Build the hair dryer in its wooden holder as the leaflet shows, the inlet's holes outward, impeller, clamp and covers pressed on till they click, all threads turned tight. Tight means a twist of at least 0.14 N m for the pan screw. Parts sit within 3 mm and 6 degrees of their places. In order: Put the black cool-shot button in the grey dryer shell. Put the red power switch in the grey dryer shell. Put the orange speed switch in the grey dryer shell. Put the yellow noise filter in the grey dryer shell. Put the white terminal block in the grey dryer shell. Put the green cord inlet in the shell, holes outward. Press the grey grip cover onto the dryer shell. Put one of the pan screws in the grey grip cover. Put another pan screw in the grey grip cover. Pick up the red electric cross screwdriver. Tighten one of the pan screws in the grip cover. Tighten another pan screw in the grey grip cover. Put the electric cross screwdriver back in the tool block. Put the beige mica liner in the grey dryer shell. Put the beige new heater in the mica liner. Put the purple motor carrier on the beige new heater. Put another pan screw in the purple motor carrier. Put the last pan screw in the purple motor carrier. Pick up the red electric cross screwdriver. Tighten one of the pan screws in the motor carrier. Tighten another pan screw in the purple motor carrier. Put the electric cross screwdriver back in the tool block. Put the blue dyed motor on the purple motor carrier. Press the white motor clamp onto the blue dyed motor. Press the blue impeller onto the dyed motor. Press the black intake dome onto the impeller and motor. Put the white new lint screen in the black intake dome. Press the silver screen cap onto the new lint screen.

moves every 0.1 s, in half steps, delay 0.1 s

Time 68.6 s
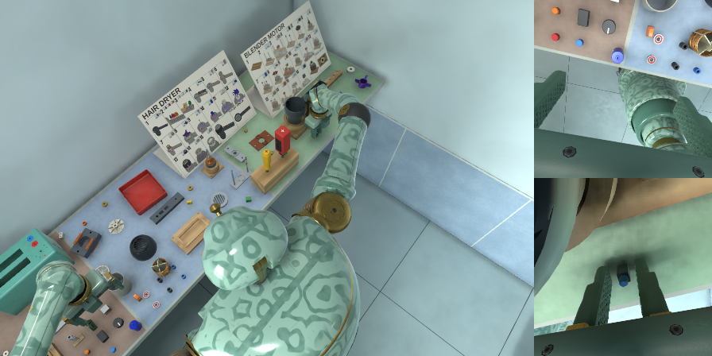C559 R542806482500600500571500571025e558711424 L386748303500600500566500576110e382696231

R500500500500500500483
hold
hold
R501498498
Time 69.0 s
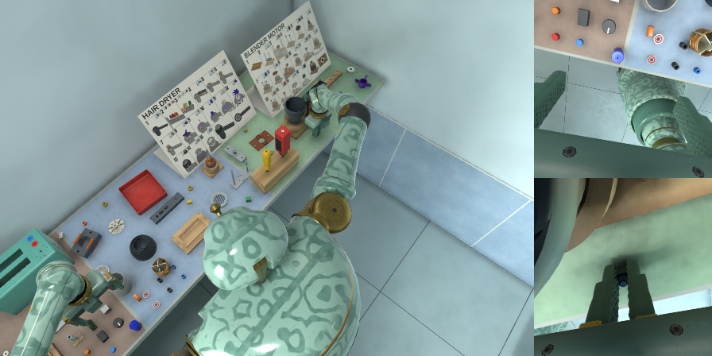C559 R542806482500600500571500571010e558711424 L386748303500600500566500576110e382696231

R501494498
R501480498500500500497
R500462500
R500446500
